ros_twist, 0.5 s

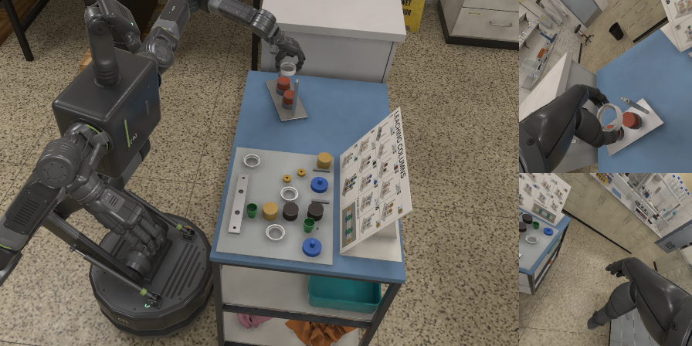R 301 -399 427, 0 0 -100, 100 0 0, 96, tips 15 -12 123, 21 106 124, 4 106 125, -13 107 122, -28 104 102. L 382 546 214, -6 10 -99, -87 -50 0, 52, tips 15 -13 124, 24 -80 125, 6 -80 125, -10 -43 56, -22 -42 51. Base. Camera 708 -855 1283, -18 63 -76, 95 32 3

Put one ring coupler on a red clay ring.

right_twist: {linear: {x: 0.000, y: 0.001, z: 0.000}, angular: {x: 0.00, y: 0.00, z: 0.00}}
right_gripper: {position: 0.096}
right_thumb: {thumb_x: 0.000, thumb_y: 0.000, thumb_z: 0.000}
right_index: {index_x: 0.000, index_y: 0.000, index_z: 0.000}
right_middle: {middle_x: 0.000, middle_y: 0.000, middle_z: 0.000}
right_ring: {ring_x: 0.000, ring_y: 0.000, ring_z: 0.000}
right_little: {little_x: 0.000, little_y: 0.000, little_z: 0.000}
left_twist: {linear: {x: -0.054, y: 0.150, z: -0.147}, angular: {x: -0.01, y: 0.00, z: 0.08}}
left_gripper: {position: 0.038}
left_thumb: {thumb_x: 0.000, thumb_y: 0.000, thumb_z: 0.000}
left_index: {index_x: 0.000, index_y: 0.000, index_z: 0.000}
left_middle: {middle_x: 0.000, middle_y: 0.000, middle_z: 0.000}
left_ring: {ring_x: 0.000, ring_y: 0.000, ring_z: 0.000}
left_little: {little_x: 0.000, little_y: 0.000, little_z: 0.000}
cmd_vel: {linear: {x: 0.000, y: 0.000}, angular: {z: 0.000}}
